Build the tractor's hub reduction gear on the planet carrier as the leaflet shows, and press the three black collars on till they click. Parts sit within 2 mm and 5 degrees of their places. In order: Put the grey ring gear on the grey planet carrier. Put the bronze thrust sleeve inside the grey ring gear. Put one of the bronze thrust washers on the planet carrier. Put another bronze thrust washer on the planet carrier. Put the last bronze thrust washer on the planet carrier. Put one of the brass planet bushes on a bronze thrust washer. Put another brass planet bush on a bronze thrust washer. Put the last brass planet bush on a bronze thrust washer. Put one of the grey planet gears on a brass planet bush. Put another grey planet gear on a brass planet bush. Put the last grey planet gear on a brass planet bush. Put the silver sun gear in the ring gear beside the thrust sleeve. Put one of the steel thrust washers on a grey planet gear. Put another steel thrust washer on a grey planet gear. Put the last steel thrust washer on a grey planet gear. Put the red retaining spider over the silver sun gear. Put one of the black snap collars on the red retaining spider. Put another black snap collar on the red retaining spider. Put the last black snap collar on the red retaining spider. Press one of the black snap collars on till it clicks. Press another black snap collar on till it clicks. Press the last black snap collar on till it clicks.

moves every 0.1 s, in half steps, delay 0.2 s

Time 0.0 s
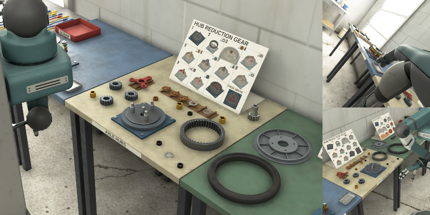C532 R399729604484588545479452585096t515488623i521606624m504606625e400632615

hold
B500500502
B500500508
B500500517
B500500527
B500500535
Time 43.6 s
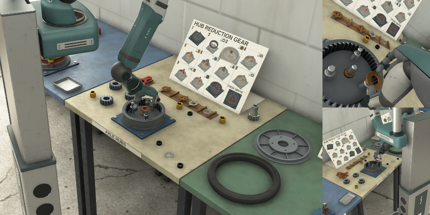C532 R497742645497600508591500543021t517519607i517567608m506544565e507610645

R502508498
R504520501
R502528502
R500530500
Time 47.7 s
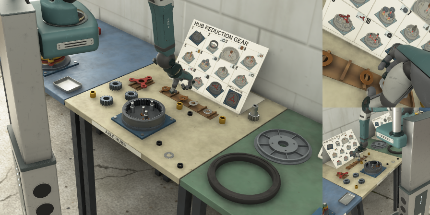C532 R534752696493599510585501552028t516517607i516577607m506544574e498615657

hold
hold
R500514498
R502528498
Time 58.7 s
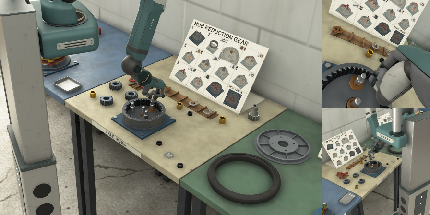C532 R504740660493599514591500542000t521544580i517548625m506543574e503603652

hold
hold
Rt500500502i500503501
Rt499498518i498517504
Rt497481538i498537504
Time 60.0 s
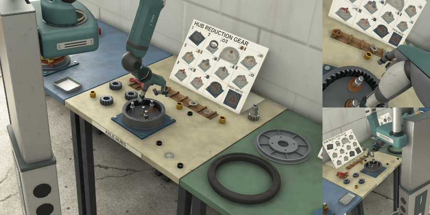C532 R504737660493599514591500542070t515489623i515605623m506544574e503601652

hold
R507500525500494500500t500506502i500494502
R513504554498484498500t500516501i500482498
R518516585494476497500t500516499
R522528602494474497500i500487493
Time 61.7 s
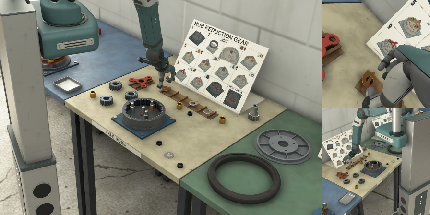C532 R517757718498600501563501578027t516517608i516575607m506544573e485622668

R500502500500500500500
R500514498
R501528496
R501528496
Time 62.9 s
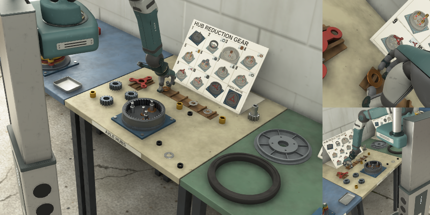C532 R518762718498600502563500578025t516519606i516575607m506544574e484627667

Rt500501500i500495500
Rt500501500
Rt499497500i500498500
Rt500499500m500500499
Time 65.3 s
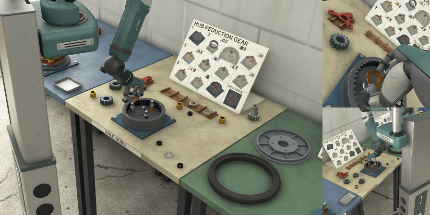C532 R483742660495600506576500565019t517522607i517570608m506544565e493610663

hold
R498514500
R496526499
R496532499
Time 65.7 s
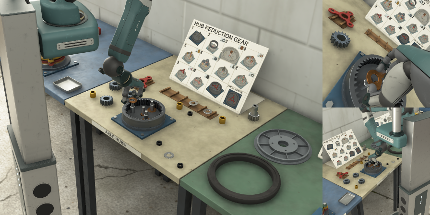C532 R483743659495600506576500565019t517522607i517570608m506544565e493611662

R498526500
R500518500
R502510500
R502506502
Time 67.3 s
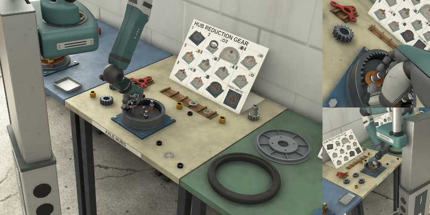C532 R483750659495600506576500565019t517523606i517570608m506544565e492618662

Rt500497500i500504500m500499500
Rt499494500i499506500
Ri499506499m500500504
Rm500500506
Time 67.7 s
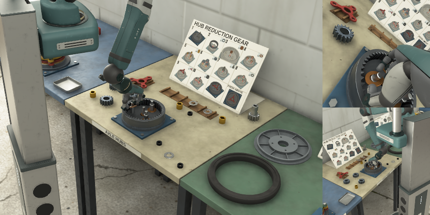C532 R483750659495600506576500565021t517521607i517572608m506543565e492618662

Rt500499500m500500506
R500496500m500500506
R500480500
R500460500
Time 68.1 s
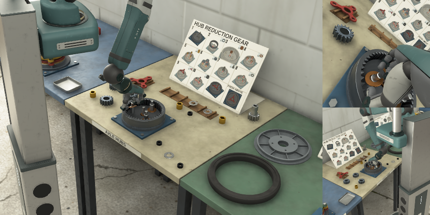C532 R483750659495600506576500565028t516517607i516577607m506543571e492618662

R500446500
R500444500
R500462500
hold
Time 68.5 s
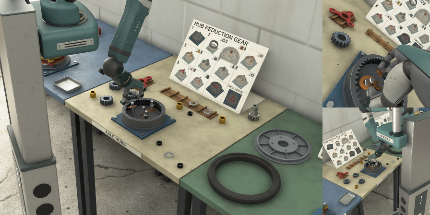C532 R483742659495600506576500565028t516517607i516577607m506543574e493611663

hold
hold
Rt504502501i500503502m500500502
Rt527515504i500519507m499503518
Rt546535497i502541505m498528545
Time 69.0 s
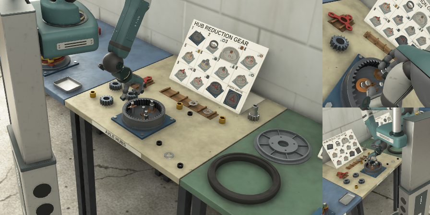C532 R483738659495600506576500565028t516517607i516577607m506543574e493607663

Rt549554483i505556491m497579544
Rt527564469i508542488m499600515
Rt499557467i509526485m500584483
Rt485537478i506510491
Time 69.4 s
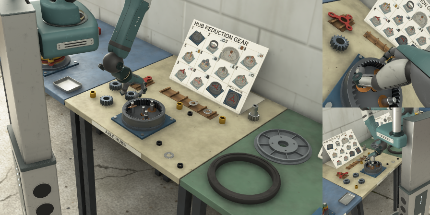C532 R483739659495600506576500565032t560546607i518616613m504569619e493607663

Rt491514490i502501499m501511491
Rt494496504i494478518m500481514
Rt492479513i491444530m499432520
Rt482465514i492419523m501401488
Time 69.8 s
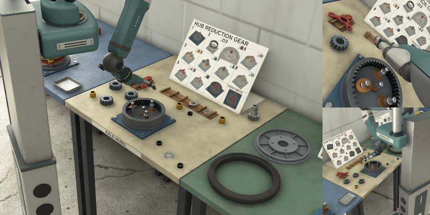C532 R483738659495600506576500565030t561601574i526641599m504651604e493607663

Rt470456504i497431509m502417459
Rt470464496i500461499m503458455
Rt480476494i501486497
Rt490488496i500495499
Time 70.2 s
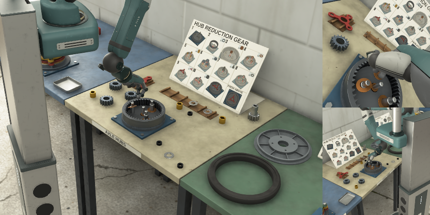C532 R483739659495600506576500565000t544571588i516567628m505554602e493607663

Rt495496496i500497499m500500494
R500496498498498498500t497497498i500496499
R503490494496496497500i500497499
R508492489495494495500i500498499
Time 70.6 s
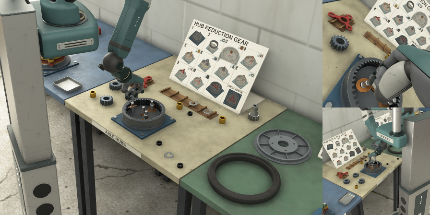C532 R483738659495600506576500565000t523546582i517553626m506544578e493607663

R511504481493492493500
R508518483493492493500
R506528489
R503528496498498498500i500502501
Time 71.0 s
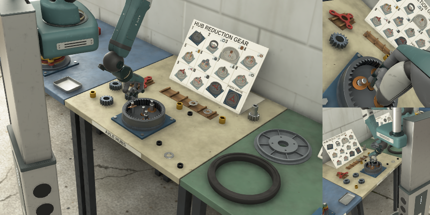C532 R484738657498600502573500568000t521544580i517546624m506544574e494606661

R502522498
R500514500
R500508498
R500506498
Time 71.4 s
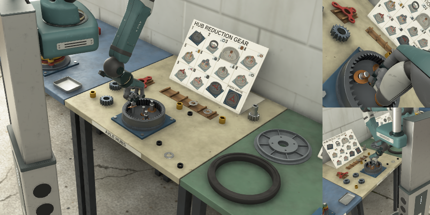C532 R485743656500600500571500570000t521544580i518547624m506544574e495611660

R502508498
R502506498
hold
R500492498
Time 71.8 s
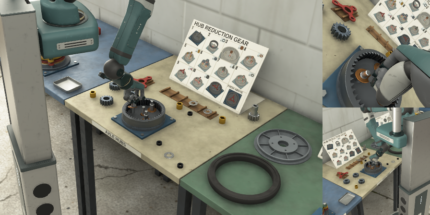C532 R485745656500600500572500570000t521544580i518548625m506544574e495613660

R500478500
R500466500
R500462500
R500468500
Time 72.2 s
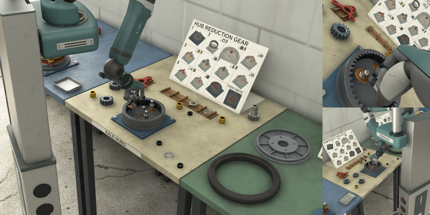C532 R485743655500600500572500570000t521544580i518548625m506544574e496611660

R500482500
hold
hold
hold
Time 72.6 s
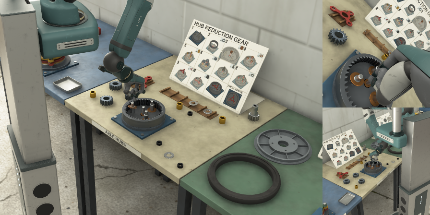C532 R485737655500600500572500570000t521544580i518548625m506544574e496605660

R502504514500498500500
R502510529500494500500
R502524543500490500500
R502540545500490500500
R501544535500492500500
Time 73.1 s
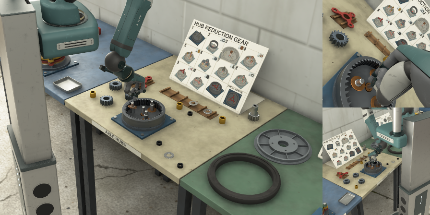C532 R486738659500600500570500572000t521544580i518548625m506544574e494605661

R501538518
R499526506
R500518500
R498510500
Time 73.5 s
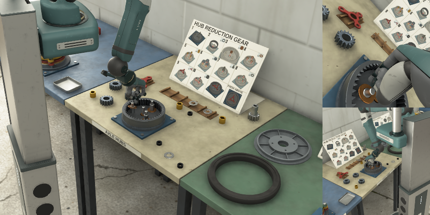C532 R486747665500600500566500575000t521544580i518548625m506544574e491611664

R500504500
hold
R499500496
hold
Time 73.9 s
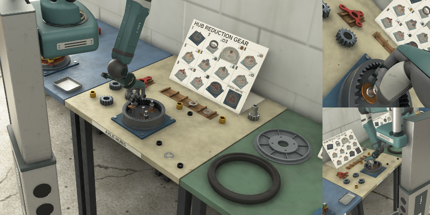C532 R486748665500600500566500575000t521544580i518548625m506544574e491613664

R499500496
hold
R498496498
R498480498t499499500
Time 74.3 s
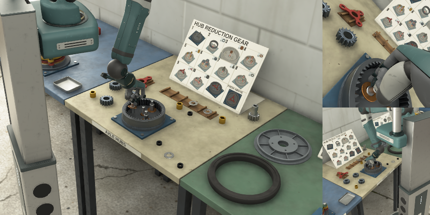C532 R486748664500600500566500575000t521545580i518548625m506544574e491613664

R500462500
R500448500
R500446500
R500464500
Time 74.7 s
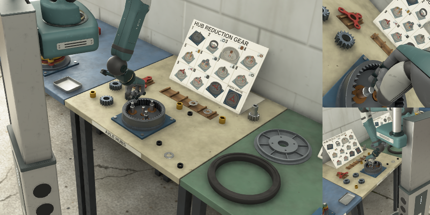C532 R486743664500600500566500575000t521544580i518548625m506544574e491610664

Rt501500500
hold
hold
Rt500501502i499503501m500499501
Rt499499518i499517504m500500512
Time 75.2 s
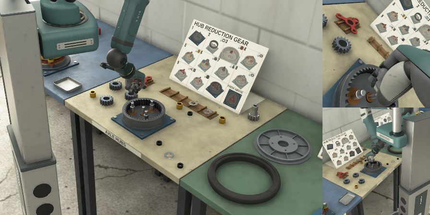C532 R486737664500600500566500575000t521544580i518548625m506544574e491602664

Rt496481538i501538504m499511533
Rt495458541i504544501m499542547
Rt495447526i505536498m501556538
Ri506525495m502547519
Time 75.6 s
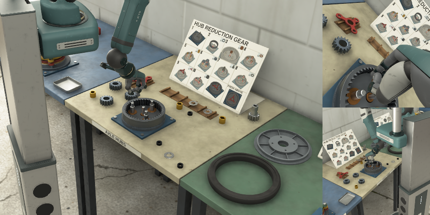C532 R486737664500600500566500575007t519537607i517573629m505547597e491602664

Rt499479498m502530503
Rt500492498
Rm500506499
hold
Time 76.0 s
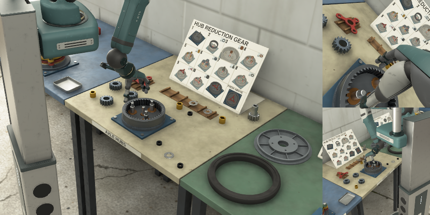C532 R486737664500600500566500575096t515490624i523604625m507603626e491602664

hold
R521494509500504500500t500511501i500484501m500488500
R546490519500508500500
R572496530500510500500t500514501i500487500m500488500
R588506535500512500500t500512500i500489500m500488500
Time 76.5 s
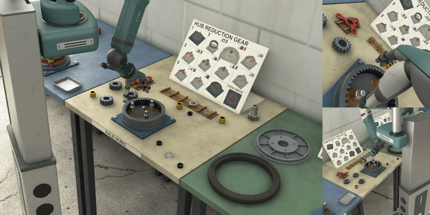C532 R487737665500600500567500574096t515490624i524602625m507604625e491602664

R598510538500512500500t500513500i500488500m500488500
R598512538500512500500t500512500i500487500m500488500
R598512538500510500500t500512500i500488500m500488500
R596516538500508500500t500511500i500495500m500488500
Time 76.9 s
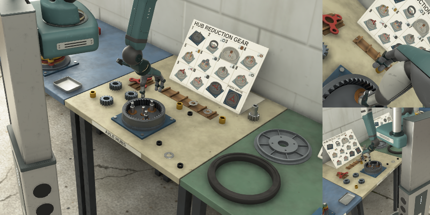C532 R504737672500600500573500569063t515507624i524583625m507587625e496598659

R594526535500508500500t500509500i500495500m500495500
R584538532500506498500t500502500m500495500
R559550522500504498500t500503500
R535554511
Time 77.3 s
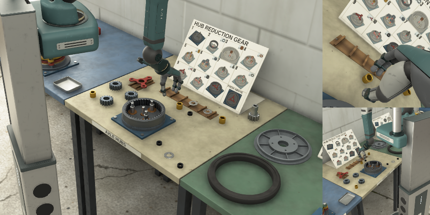C532 R523741680499600500577501564038t515520624i524573625m506574625e500600655

R514536502t500508499i500496500m500496499
Rt500502500i500499500m500498500
R500500500t499500500i500501500m500501500
Rt500497500i500502500m500502500
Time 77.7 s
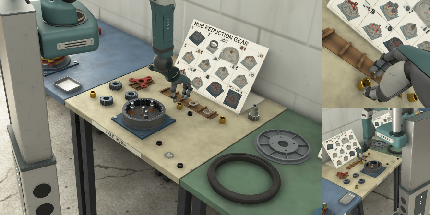C532 R532751683500600499578501562032t515523624i524570625m506571625e501611654

R500504500m500501500
R500518498500502500500t500499500
R501532496
R501532496
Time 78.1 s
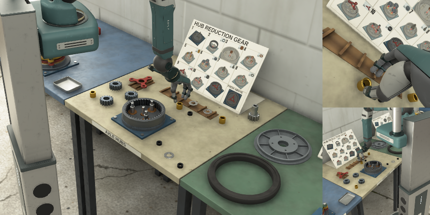C532 R532751683500600500578500562032t515523624i524571625m506571625e501611654

R500524498
R500512500
hold
hold
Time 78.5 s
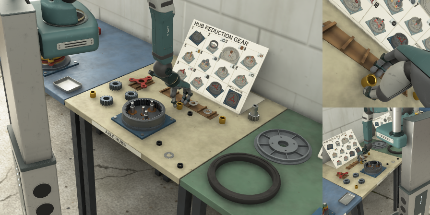C532 R532757682500600500579500562033t515523624i524571625m506571625e501617653

Rt500505500i500495500m500495500
hold
Ri500495500m500495500
Rt500504500i500495500m500495500
Rt500504500i500495500m500495500
